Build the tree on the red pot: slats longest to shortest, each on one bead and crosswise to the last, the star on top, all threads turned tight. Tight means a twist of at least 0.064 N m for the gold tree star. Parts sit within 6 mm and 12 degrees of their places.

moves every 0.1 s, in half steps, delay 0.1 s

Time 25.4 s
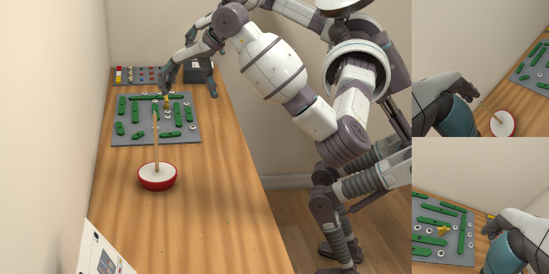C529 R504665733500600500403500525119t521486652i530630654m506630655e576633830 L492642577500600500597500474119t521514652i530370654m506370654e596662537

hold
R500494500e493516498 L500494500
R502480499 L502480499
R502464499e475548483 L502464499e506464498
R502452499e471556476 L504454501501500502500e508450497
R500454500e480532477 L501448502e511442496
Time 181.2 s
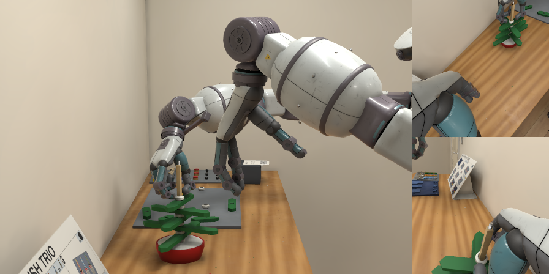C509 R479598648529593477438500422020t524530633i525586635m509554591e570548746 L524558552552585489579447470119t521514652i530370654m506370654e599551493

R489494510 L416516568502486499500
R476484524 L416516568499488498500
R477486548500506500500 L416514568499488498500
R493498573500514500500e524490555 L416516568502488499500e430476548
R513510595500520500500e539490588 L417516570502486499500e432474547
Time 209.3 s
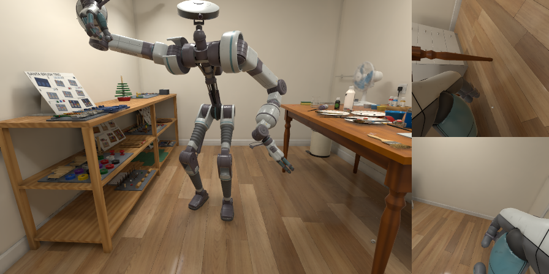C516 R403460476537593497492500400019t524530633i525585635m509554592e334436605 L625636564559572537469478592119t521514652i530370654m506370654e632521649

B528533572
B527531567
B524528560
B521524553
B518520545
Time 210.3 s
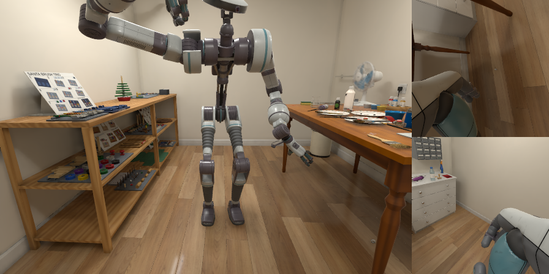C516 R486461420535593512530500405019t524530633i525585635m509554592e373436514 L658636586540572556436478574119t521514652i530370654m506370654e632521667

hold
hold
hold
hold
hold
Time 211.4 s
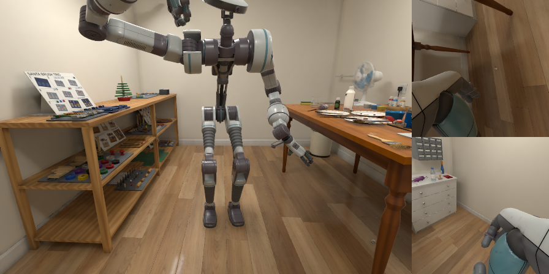C516 R486462421536593511530500405019t524530633i525585635m509554592e373439513 L658637587540572557436478574119t521514652i530370654m506370654e629522668

R500532500e499558487 L500530500e464536506
R500538500e499564487 L501538502e463542504
R500546500e499568487 L501544502e465548503
R500552500e499572487 L498550501500500500500e466552501
R499554498502500499500e499572487 L500552500e467552498
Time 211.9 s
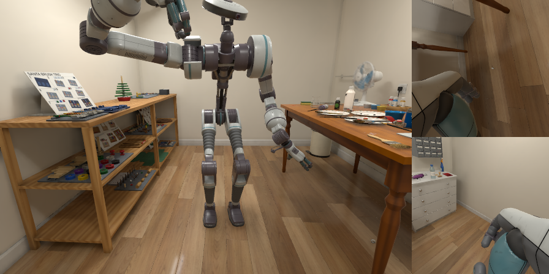C516 R486472421535593511530500405019t524530633i525585635m509554592e373456509 L658646587540572557436478573119t521514652i530370654m506370654e620533670

R499548498e500564488 L500548500e471546498
R502542499e500554488 L500540500e478540498
R503540501e500554488 L500540500e481538499
R503542501e500556488 L500540500e480540497
R500540500e501554490 L500538500e483538498
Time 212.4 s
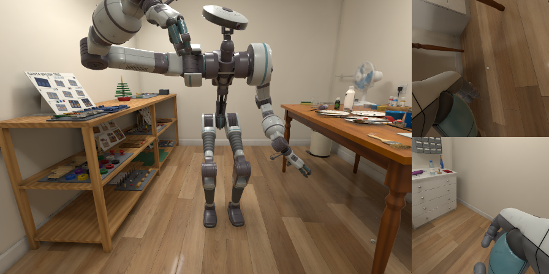C516 R486484420536593512530501405019t524530633i525585635m509554592e373473506 L658659587540572557436478573119t521514652i530370654m506370654e613545669

R499540498e500554488 L498540501e483540498
R499544498e500558488 L500544500e482542496
R500548500e500560488 L500546500e481544495
R500548500e500560488 L500546500e481544495
R502544499e501560486 L500544500e482542496
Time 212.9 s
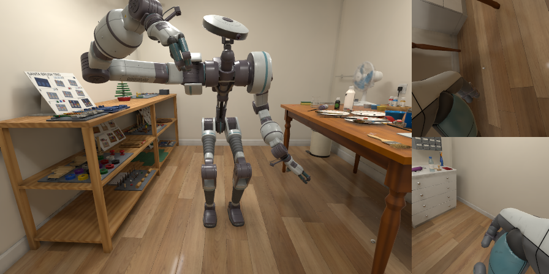C516 R486497420536593512530501405019t524530633i525585635m509554592e372492503 L658671587540572557436478573119t521514652i530370654m506370654e607559668

R502544499e501560486 L500544500e483542494
R500542500e501558486 L500542500e483540494
R499544498e500558488 L500544500e483542494
R500546500e501560486 L500546500e482544492
R500546500e501560486 L500544500e483542494
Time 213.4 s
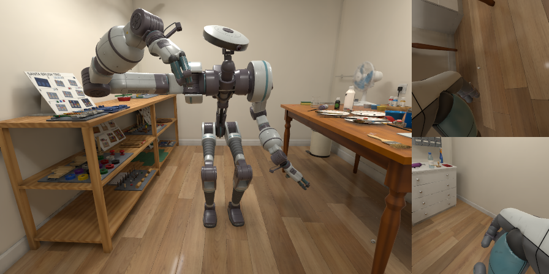C516 R486508420536593512530500405019t524530633i525585635m509554592e372505501 L658682587540572557436478573119t521514652i530370654m506370654e603568667

R500544500e501560486 L500542500e483542494
R500544500e502562483 L500544500e483542494
R500544500e502562483 L499546498e482544492
R500546500e502562483 L499548498e481546490
R500544500e502562483 L500546500e479544491
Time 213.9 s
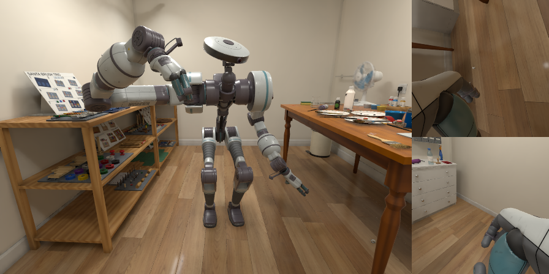C516 R486520420536593512530501405019t524530633i525585635m509554592e372521497 L658694587540572557436478573119t521514652i530370654m506370654e598579666

R502544499e502562483 L500544500e479542491
R501542502e503556485 L499542498e482540492
R501540502e501556486 L499542498e482540492
R500542500e501558486 L502544499e479542491
R500540500e503556485 L502542499e479542491
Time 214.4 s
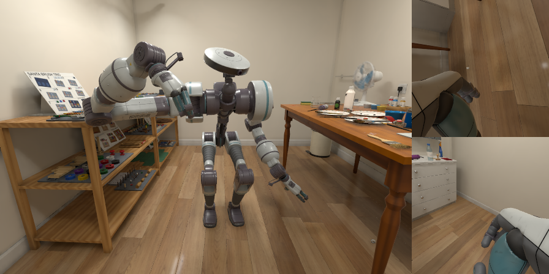C516 R486533420536593512530500405019t524530633i525585635m509554592e372541492 L658708587540572557436478573119t521514652i530370654m506370654e592593663

R501542502e501556486 L499544498e475544489
R501542502e502558487 L499544498e473544488
R498536501498500501500e503552489 L501538497e474540490
R498530501e503546489 L500532500e475534491
R501526502e505542488 L500530500e476532493
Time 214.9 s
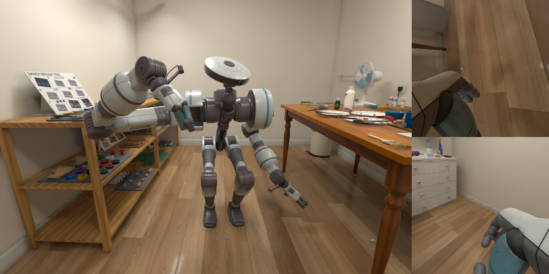C516 R486543420536593511530500405019t524530633i525585635m509554592e373552490 L658718586540572557436478573119t521514652i530370654m506370654e587602661

R501522502e505536488 L500524500e476528493
R500516500e506528490 L500516500e476522493
R500510500e505520493 L500508500e476514495
Re504508495
hold
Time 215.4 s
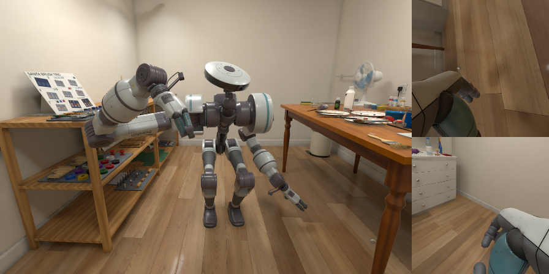C516 R486548421536593511530500405019t524530633i525585635m509554592e374561487 L658723587540572557436478573119t521514652i530370654m506370654e580609659

hold
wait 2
Li499500500m500503500
Li497500500m500524497
Li494500500m501557479
Li493500499m502568451
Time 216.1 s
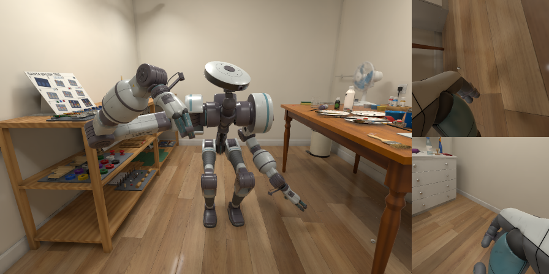C516 R486548421535593511530500405019t524530633i525585635m509554592e374561487 L658723587540572557436478574115t521514652i528370653m506386653e580609659

Lm502547445
Lm502519461
hold
Lm500501495
Li499501500
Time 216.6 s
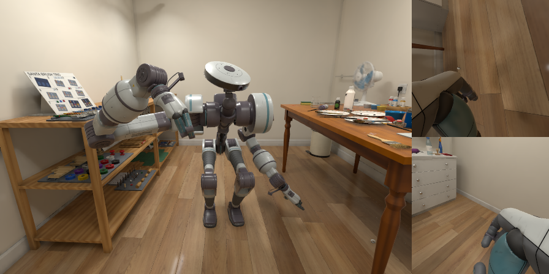C516 R486548421535593511530500405019t524530633i525585635m509554592e374561487 L658723587540572557436478574083t521514652i522374654m509446594e580609659

R504500500 L509500495497494502500t500496501i499504500m500500499e522502499
R509500500 L523502487493488504500t500493501i500507500e556502498
R513500499 L538502479490480508500t500490501i500507499e589502496
R514500501 L551500472487472510500t500490501i500507499e611502489
R516500500 L558500468485468510500t500490500i500507499e612502483
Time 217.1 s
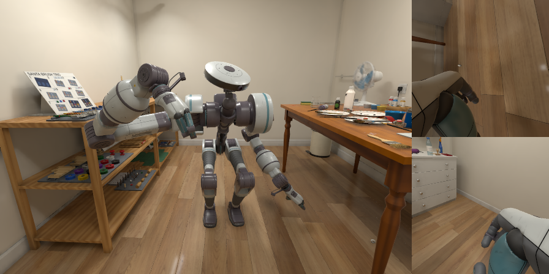C516 R488548421536593511530500405019t524530633i525585635m509554592e375562485 L662724584533575557430479569071t522507653i522384655m508446593e590609658

R515500498 L559500467483466510500t500489500i500508500e580512479
R515500498 L559500467483466510500t500489500i500510500
R513500499 L558500468483468507500t500490500i500511500
R514500501 L557502471482468505500t500489500i500511500
R516500500 L557502471482468505500t500490500i500511500
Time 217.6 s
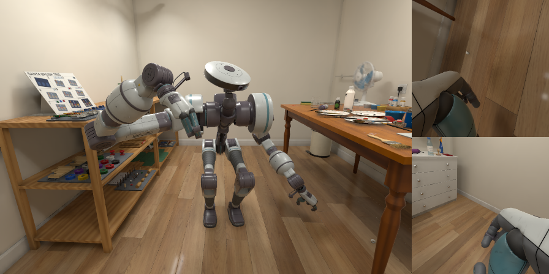C516 R492548420536593511530500405019t524530633i525585635m509554592e377562482 L677724575510586551414481548048t522490653i521398655m508446593e609614652

R516500500 L559502470481468503500t500490500i501511500
R515500498 L558504468480468502500t500491500i501505500e514540467
R515500498 L556504469481468499500t500490500i501505500
R515500498 L557506471481468499500t500501500i500502500
R516500500 L557506471481468499500t500498499i500507499m500500499
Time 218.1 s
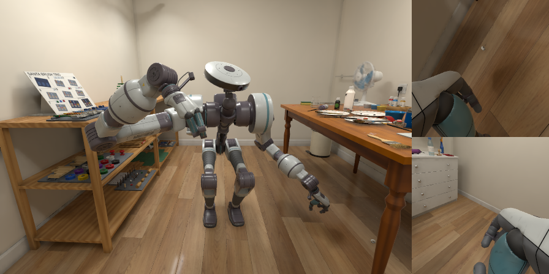C516 R496548420536593511530500405019t524530633i525585635m509554592e381562477 L693726565492594533403485520025t522474654i523411655m509446593e612627641

R516500500 L559506470482468496500t500499500i500501500m500500501
R516500500 L558508468482468496500t500495500i500501500m500500501
R516502500 L556510469483468494500t500496500m500500501
R516502500 L556510469483468494500t500497499i500504499m500500499
R515500498 L557510471483466494500t499500500i500499500m500499500
